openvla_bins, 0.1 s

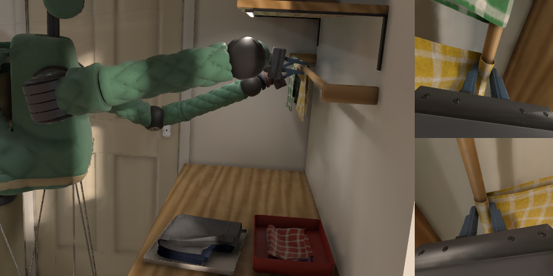R 352 -260 1819, 98 20 -4, -18 95 24, 24. L 371 -300 2012, 90 -40 -18, -43 -89 -17, 24. Base. Camera 1529, 5 -97 -23

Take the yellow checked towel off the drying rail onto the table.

127 128 128 128 128 128 33 127 129 128 128 128 128 33 128 128 128
